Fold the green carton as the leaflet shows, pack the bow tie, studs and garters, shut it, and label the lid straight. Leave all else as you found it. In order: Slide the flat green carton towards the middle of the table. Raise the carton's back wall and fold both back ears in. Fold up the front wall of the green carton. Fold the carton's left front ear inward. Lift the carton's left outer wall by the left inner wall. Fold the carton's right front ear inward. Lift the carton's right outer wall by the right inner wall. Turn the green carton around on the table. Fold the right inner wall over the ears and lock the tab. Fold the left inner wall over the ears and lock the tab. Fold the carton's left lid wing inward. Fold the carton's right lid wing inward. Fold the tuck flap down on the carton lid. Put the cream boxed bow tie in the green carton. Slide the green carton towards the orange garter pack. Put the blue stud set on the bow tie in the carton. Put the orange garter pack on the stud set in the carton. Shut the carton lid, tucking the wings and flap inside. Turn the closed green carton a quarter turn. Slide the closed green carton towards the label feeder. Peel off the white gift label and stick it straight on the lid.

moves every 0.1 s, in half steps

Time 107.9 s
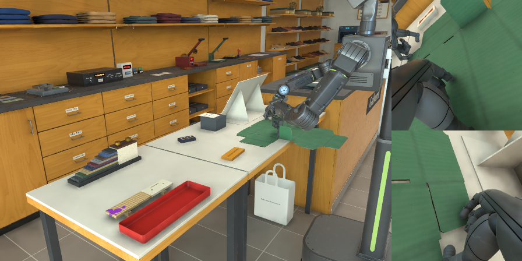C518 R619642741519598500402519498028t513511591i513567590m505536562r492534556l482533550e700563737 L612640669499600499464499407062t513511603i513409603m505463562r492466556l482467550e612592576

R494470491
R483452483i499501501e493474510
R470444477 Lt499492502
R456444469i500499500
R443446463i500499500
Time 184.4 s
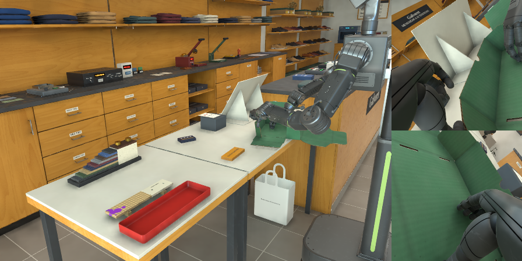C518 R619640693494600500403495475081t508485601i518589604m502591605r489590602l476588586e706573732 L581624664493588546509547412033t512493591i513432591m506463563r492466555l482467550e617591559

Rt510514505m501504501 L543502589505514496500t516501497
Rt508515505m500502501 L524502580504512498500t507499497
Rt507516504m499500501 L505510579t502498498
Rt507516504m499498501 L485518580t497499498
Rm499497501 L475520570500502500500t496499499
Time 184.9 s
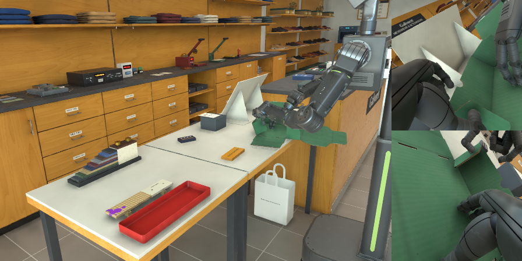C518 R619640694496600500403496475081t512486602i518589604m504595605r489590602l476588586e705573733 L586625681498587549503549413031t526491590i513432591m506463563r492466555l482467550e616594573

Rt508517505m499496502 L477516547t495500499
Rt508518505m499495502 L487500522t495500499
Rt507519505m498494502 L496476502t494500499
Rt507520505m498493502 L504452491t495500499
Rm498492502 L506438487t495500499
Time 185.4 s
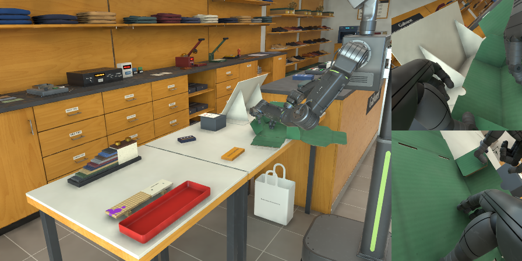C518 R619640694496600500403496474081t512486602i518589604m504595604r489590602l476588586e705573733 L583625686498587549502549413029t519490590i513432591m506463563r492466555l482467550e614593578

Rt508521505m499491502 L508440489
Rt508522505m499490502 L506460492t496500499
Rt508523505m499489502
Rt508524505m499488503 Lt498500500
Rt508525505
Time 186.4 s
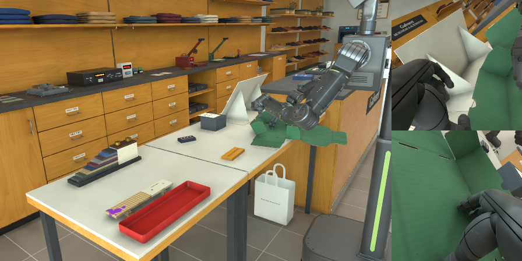C518 R619640694497600500404497474081t512486602i518589604m503594604r489590602l476588586e705572733 L585616684498587549502549413028t513489590i513432591m506463563r492466555l482467550e613592575

Rt509529506m499482504
Rm499481504
Rt509528505m499480503
Rt509527505m499479503
Rt508526505m499478503
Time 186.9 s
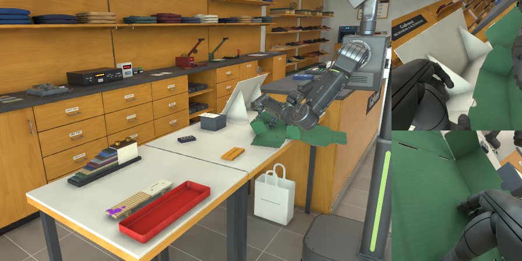C518 R619640694496600500404496474081t513487602i518589604m503594604r489590602l476588586e705572733 L584616684498587549502549413028t513489590i513432591m506463563r492466555l482467550e612592575

Rt508526505m499478503
Rt508526505m499477503 L511502474494496498500
L528502436485490497500
Rm499476502 L543504401478486497500
Rt508527505m499475502 L550504381472484498500
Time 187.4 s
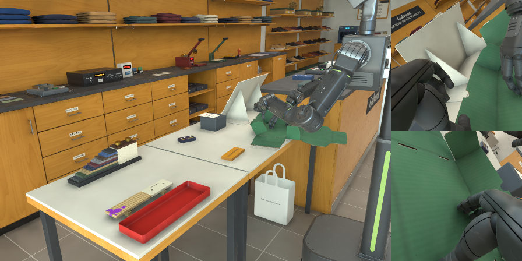C518 R619640694496600500404496474081t512486602i518589604m503593605r489590602l476588586e705572733 L589616674497591542507542410028t513489590i513432591m506463563r492466555l482467550e614592568

L554506374471484497500
Rm500475502 L553506373471484497500
Rt508527505 L542512378473486496500e540476398
Rt508527505 L524522382478488497500
Rt508527505 L497538390482490497500
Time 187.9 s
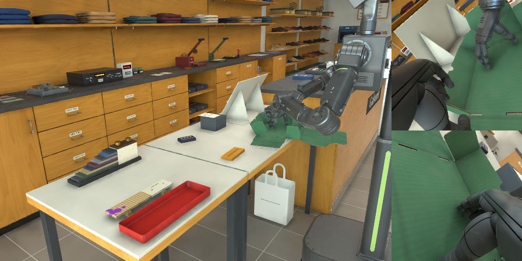C518 R619640694495600500404495474081t513488603i518589604m503586605r489590602l476588586e705572733 L597619650495597526517526405028t513489590i513432591m506463563r492466555l482467550e622589548

L468554399
Rm499483502 L443566406
Rt508527504m499486502 L428574411496500499500
Rt508526504m499488502 L420578412
Rm499491503 L416578414
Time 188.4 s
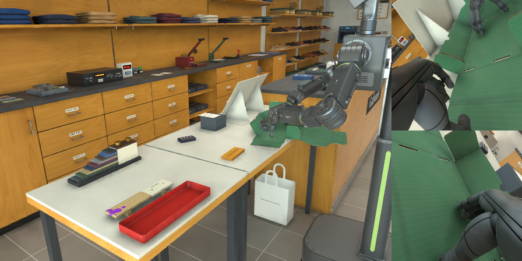C518 R619640693495600500404496474081t513491604i518589604m503580605r489590602l476588586e705572733 L586632631496598522518522404028t513489590i513432591m506463563r492466555l482467550e621578535

Rm499495503 L431560432
Rm499497503 L454536458
Rt507522503m499499502 L478518482500498500500
Rm499501502
Rt507520503m499503502
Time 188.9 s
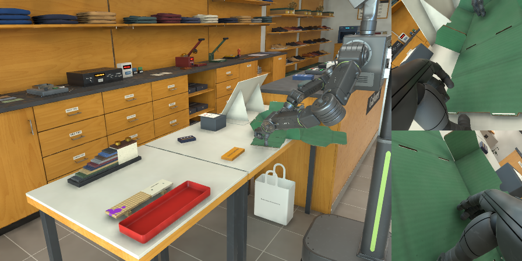C518 R619640693496600500404496474079t513493604i518589604m503580606r489590602l476588586e705572733 L580638623495597522519522404028t513489590i513432591m506463563r492466555l482467550e618574533

Rm499505502
Rt507519503m499507502
Rt506518503m499509501
Rt506517503m499511501
Rt506516502m499513500 L496502502
Rt506515503m499514500
Rt506514502m499516499
Rt506513502m499517498
Rt505511502m499519498
Rm499510497
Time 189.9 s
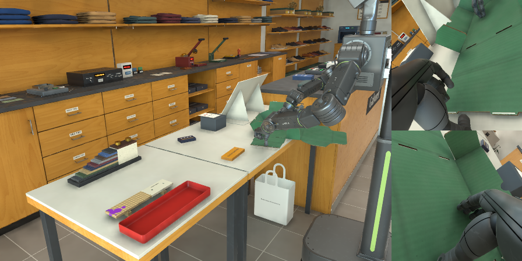C518 R619640693497600500403497474081t513492604i518589604m503594605r489590602l476588586e704572733 L579638623495598522519522404028t513489590i513432591m506463563r492466555l482467550e618574532

Rt505512503m500505499
Rm501500500
Rm501497501 L502510504
R505524503m501495501 L501522506
Rt505511503m501493502 L501532506
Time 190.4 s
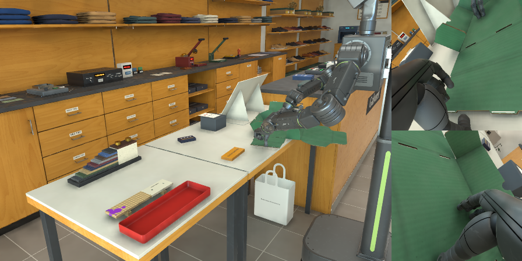C518 R618640693499600501403499475081t513491604i518590604m503600603r489590602l476588586e704572732 L579639624495598522519522404028t513489590i513432591m506463563r492466555l482467550e619574533

Ri500499500m501491502 L501532508
R506522502t505511502m501489502 L505522511
Rt504511502m500487502 L506512516
Rt504510502m500487502 L509510521
Rm500488502 L510510527
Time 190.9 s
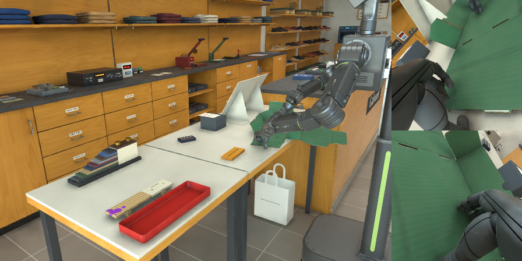C518 R619640693499600501403499474081t512490603i518589604m503595604r489590602l476588586e704572732 L580642625495598521519522404028t511489590i513432591m506463563r492466555l482467550e619577535

Rm501488503 L510508524
Rm501487503 Lt503501500
Ri500501500m501487503 L506502512
Rm501486503 L504496508t505501500
Rt505511503m501485503 L504494505
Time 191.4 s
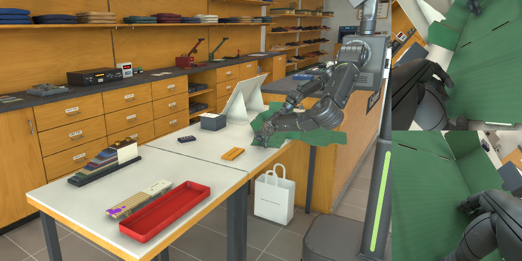C518 R618640693498600500403498474081t513489603i518590604m503593604r489590602l476588586e704572732 L580642627495598521519521404029t510489590i513432591m506463563r492466555l482467550e619578536

L500496500t506500500
Rm500485503 L499500494
Rm500484503 L496504488t505499500
L497510490
Rm500483503 L499512494
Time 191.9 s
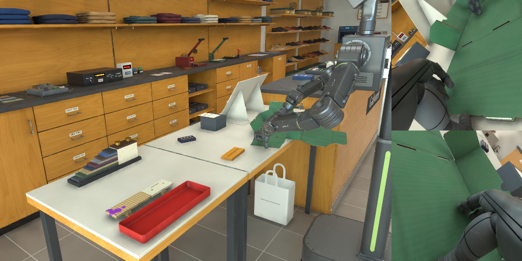C518 R618640693497600500403497474081t514489603i518590604m504592605r489590602l476588586e704572732 L580642626495598522519522404028t515488591i513432591m506463563r492466555l482467550e619577535

Rt503512503 L502514501
Rm499484502 L504512508t500502500
Rm499484502 L507512515
L509510521t500503500
L509510521t500503500
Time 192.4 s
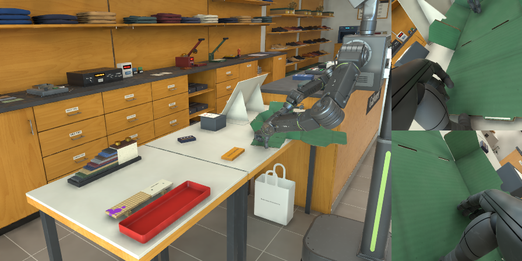C518 R618640693496600500403496474081t512490603i518590604m503588605r489590602l476588586e705572732 L580642626495598521519521404028t513488590i513432591m506463563r492466555l482467550e619578536

Rm500487502 L508510520t501502500
Rm500488502 L506504516t502501500
Rm500489502 L505492513501502498500
L506476516t504499500
Rt505511503m500490502 L506454519503504500500t505498500
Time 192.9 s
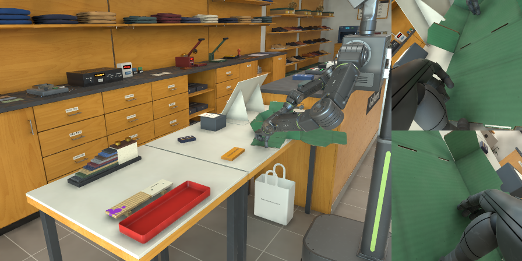C518 R618640693496600500403496474081t512489603i518590604m504587605r489590602l476588586e705573732 L581641628496598520518521404032t510492591i513432591m506463563r492466555l482467550e619578536

Rm499491502 L513432526503506500500
Rm499492502 L516418536502508501500t506495498
L521414547500508500500t506494498
Rm499493502 L524414553500508500500t506495498
L526420560500508500500t505496498
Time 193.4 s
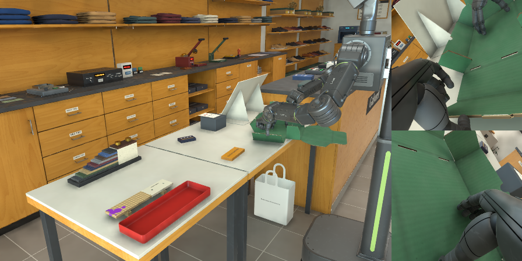C518 R618640693496600500403496474081t512490603i518590604m504587605r489590602l476588586e705572732 L583628632496598521514521403029t513489591i513432591m506463563r492466555l482467550e616575536

Rm499494502 L530424565501510498500t504498499
L533432572501510498500
Rt504510503m499495502 L536438577t502501500
L537448582500506500500t501501500
L537458587t500502500
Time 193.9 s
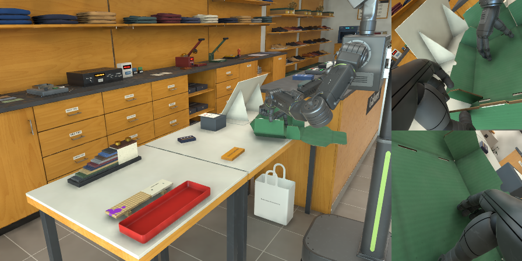C518 R618640693496600500403496474081t513490604i518590604m504587606r489590602l476588586e705572732 L590613647498598522508522403027t516487590i513432591m506463563r492466555l482467550e612579544

Rt504509502m499496501 L539470591t499502500
L539480594
Rt504508502m498497501 L538492595t498502500
Rm498497502 L538502595t498501500
Rm498498502 L539514594t498501500
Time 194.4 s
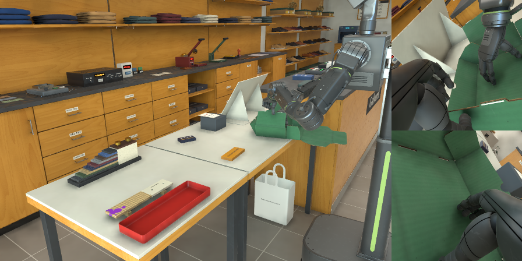C518 R618640693496600500403496474081t513490603i518590604m504587605r489590602l476588586e705572732 L598609664498598521507521403029t514489590i513432591m506463563r492466555l482467550e611587562

L539520591
Rm498499502 L529520567
Rt504507502 L516510540t499500500
L505482513e503506517
Rt504506501m498500501 L498450499
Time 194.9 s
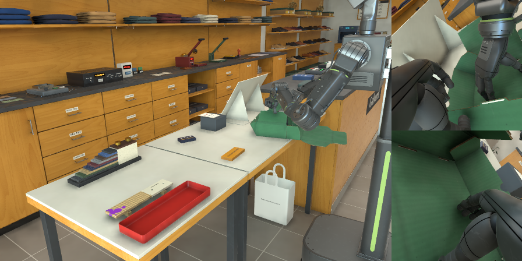C518 R619640693496600500404496474081t513490603i518590604m504588606r489590602l476588586e705572732 L603611676498598521507521403029t512489591i513432591m506463563r492466555l482467550e613592573

Rt504505501 L496424492
Rt504504501m497501501 L495416489
Rt504504501 L494436491t501500500
L496464495
Rt504504500m497502500
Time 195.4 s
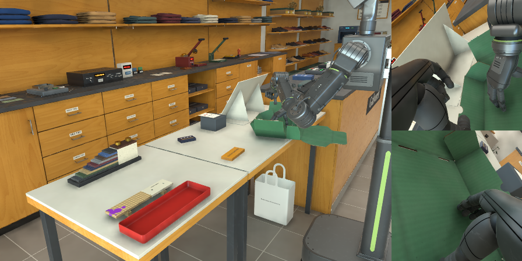C518 R619640693496600500404496474081t513490603i518590604m504588606r489590602l476588586e705572733 L603598674498598522507522403029t513489591i513432591m506463563r492466555l482467550e609589575

Rt504503500
Rm497503500 L499500502
Rt506503501
Rt506503501
Rt505503501
Rm497503501
Rm497504501
hold
Rt505503500
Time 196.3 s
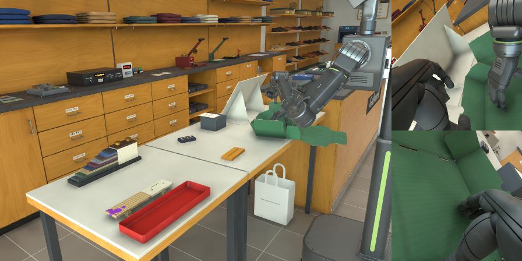C518 R619640693496600500404497474081t513490603i518590604m504588606r489590602l476588586e705572733 L603597674498598522507522403029t513489591i513432591m506463563r492466555l482467550e609589575

Rm497504500
hold
Rm497504500
Rt504503501
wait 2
Rt503503501
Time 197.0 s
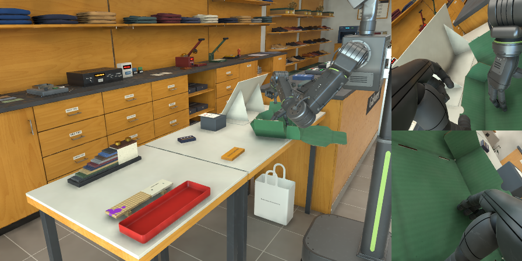C518 R619640693497600500403497474081t513490602i518590604m501592605r489590602l476588586e705572733 L602597674498598522507522403029t513489591i513432591m506463563r492466555l482467550e609589575

Rm499501501
Rm500500501
hold
Rm501499501
hold
Rm501498501
hold
Rm501497501
hold
hold
Rm502496502
hold
Rm502495502
hold
hold
Rm502494502
hold
Rt502504501
Rm501493502
hold
hold
Rt501504500m501492502
hold
Rm502492502
hold
Rt501505501m502491502
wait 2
Rt501506502m502490503 Li500500501
Lt501501503i500497505m499500504r500500501
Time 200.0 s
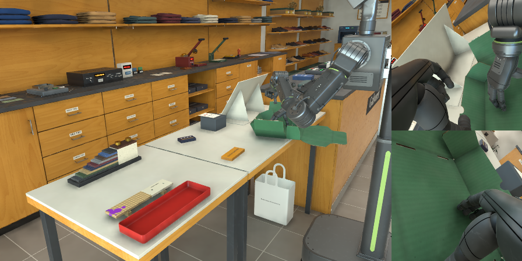C518 R618640694497600500403497475081t514489602i518590604m503591605r489590602l476588586e705572732 L602597675498598522507522403029t513489591i513432591m506463563r492466555l482467550e609589575

Rm502490502 Lt502507510i501490512m499495521r500501513l501502505
Rt500507502 Lt500514513i502483512m498474538r498490535l500499524
Rm502490502 Lt500519510i504483508m499452537r497463545l497477539
Lt501515504i502494503m502455523r497450534l494452533
Rt500508502 Lt499507500i502499501m500467506r499453514l495449514
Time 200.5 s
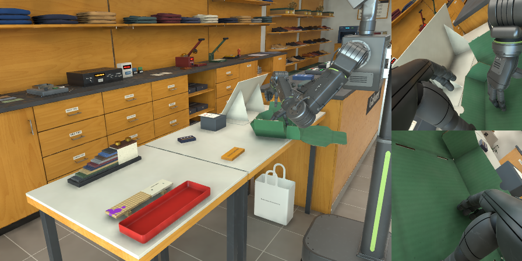C518 R618640694497600500403497475081t514488602i518590604m503591605r489590602l476588586e705573732 L602597675498598522507522403077t514508604i517412604m504424606r489438602l481449589e609589575

Rm502489502 Lt499503499i501499500m499486499r501476501
Rt500507501 Lr501488498l499486495
Ll500495498
Ll500497499
Rt499506501 Ll500498499
R507524500t498511504i500494502m501490502r500498500l500499501 L497500498500498500500t499493501i500502500m500503500r500502500l499500500
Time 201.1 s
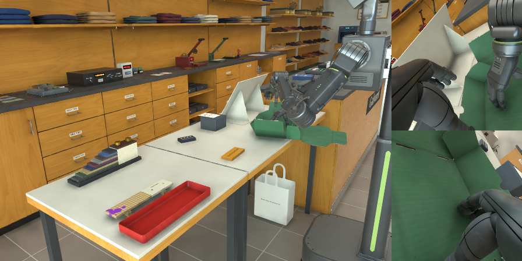C518 R618640694497600500403497475081t514489602i518590604m503591605r489590602l476588586e705573732 L602597675498598522507522403081t513511603i518411604m503410605r490410602l477414587e609589575

R509510501500496500500t498517503i500487501m500489500r500492500l500494503 L481500475498492499500t499487501i500508501m500509500r500508500l500504502
R513492502500492500500t499520502i500484501m500486500r500488500l500491504 L461498444498486499500t500484501i500513501m500513500r500512500l500508504
R513462492500484500500t499517501i500488500m500487500r500488500e499464522 L446496420496482499500t500487500i500514500m500513500r500512500l500511504
R509428480499474502500t499515501i500489500m500487501r500488500l501495503e492448529 L438496407496480499500t500494500i500512500m500513500r500512500l500512503
R505396465499466502500t499506500i500494500m500488500r500490500l501492502 L437496402496478499500t500493500i500505500m500505500r500510500l500506501
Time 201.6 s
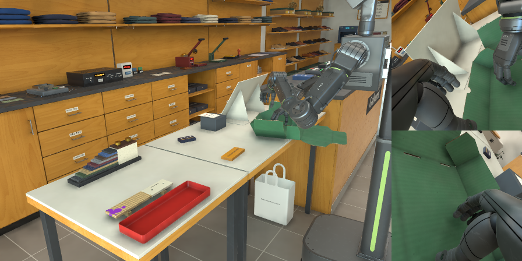C518 R620634692497600500406497467054t513506604i518570605m503575605r489573602l477578590e705569735 L593597663497598520517520403053t513493604i517429605m503428605r490427602l477428592e608586565

R507384456498462499500t499506500i500496500m500495500r500495500l500491502 L436496399496478499500i500505500m500505500r500505500l500504500
R508394447498460496500m500495500r500496500l500493501 L438494400496478499500t500494500i500501500m500500501r500504500
R508414437493458493500t501515499i500492500m500498500 L435496401496478499500t501486499i500507500m500503500
R506442426489458488500t500501500i500499500m500498500 L434498402496476499500t500500501i500501500m500503500
R505468416484458484500t500499500m500498500 L434498402496476499500t500503500i500501500
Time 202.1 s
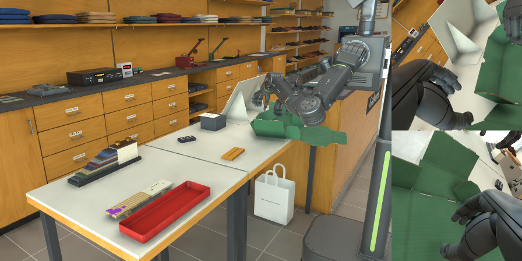C518 R621617681502600496418499443039t513515604i518565605m503569605r490568602l477570592e699558739 L580596643495598517532517407039t513484605i517434605m503432605r490432602l477430592e609579547

R506484409482460480500m500499500 L436496404496476499500
R505492406481460479500 L437496405496478499500e516452435
R506496404479460478500 L455496429496484499500
R506496404479460478500
R506498404479460478500
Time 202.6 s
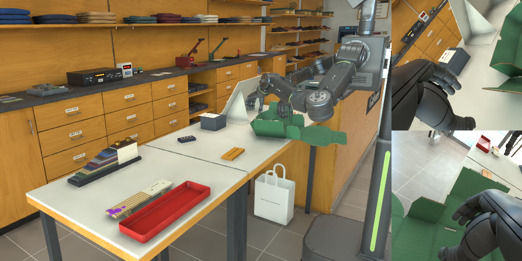C518 R622615662519597486437501422044t512511604i518567605m503568605r489568602l477570592e686559733 L570596628494599514543515411044t513489604i517433605m503432605r490432602l477430592e612570535

R507498407481462479500
R506502411482464480500
R508506420483468483500
R505520440488476486500
R505534465493484493500
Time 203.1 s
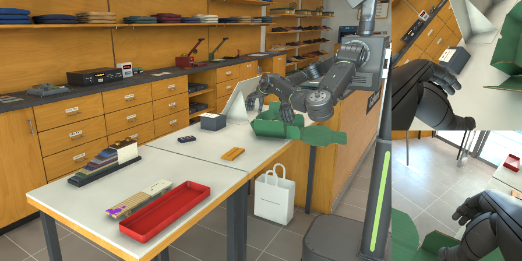C518 R623617646535592481456498410044t512511604i518567605m503568605r489568602l477570592e674565723 L570596628494599513543515411044t513489604i517433605m503432605r490432602l477430592e612570535

R503532485
R503520495
hold
hold
hold
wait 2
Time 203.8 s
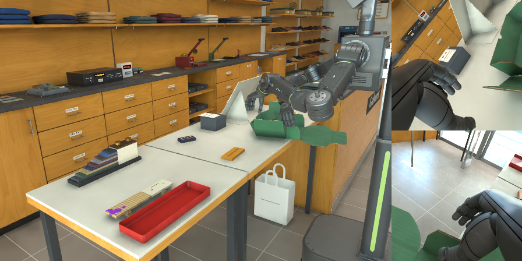C518 R623620645536592482458498409044t512511604i518567605m503568605r489568602l477570592e673567720 L570596628494599513543515411044t513489604i517433605m503432605r490432602l477430592e612570535

hold
R506498502 L506498499
L507496500
hold
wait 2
R503502500t500501500r500499500l500499500
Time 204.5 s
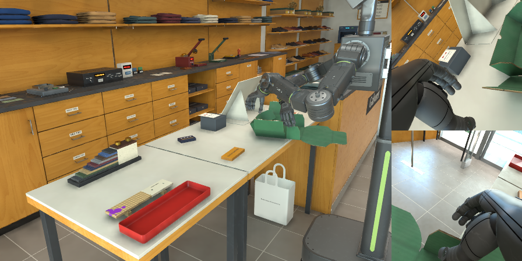C518 R624620645536592482458498409044t512511604i518567605m503568605r489568602l477570592e673567720 L571595628494599513543515411044t513489604i517433605m503432605r490432602l477430592e612570534

R503514500t500505500i500495500m500495500r500495500l500495500e500502497 L503500500
R504530498498500499500l500495500e500510493
R506542499t500505500i500495500m500495500r500495500l500495500
R506544499t500504500i500495500m500495500r500495500l500495500
R504534501t500504500i500495500m500495500r500495500l500495500
